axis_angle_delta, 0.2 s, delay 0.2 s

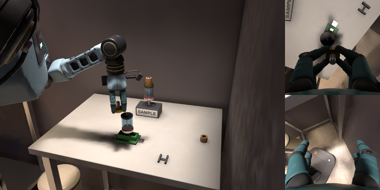R 280 -192 818, 49 38 -78, 46 -88 -14, 112, tips 19 -66 131, 19 66 131, -19 66 131, -19 -66 131. L 331 176 1012, 0 0 -100, -22 -98 0, 12, tips 19 14 128, 19 -14 129, -19 -14 129, -19 15 129. Base. Camera 139 -546 1401, 34 84 -42, 93 -38 -2

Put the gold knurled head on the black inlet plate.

right position: 0.0 -0.1 0.0; rotation: 0.94 -0.34 0.05 0.1
left position: 3.3 0.7 -1.3; rotation: 0.00 0.00 1.00 41.7; gripper: 0.0; thumb: -0.1 -1.4 -0.6; index: 0.0 2.4 -1.3; middle: 0.0 2.4 -1.3; ring: 0.0 -2.6 -1.4
base: 0.0 0.0 0.0
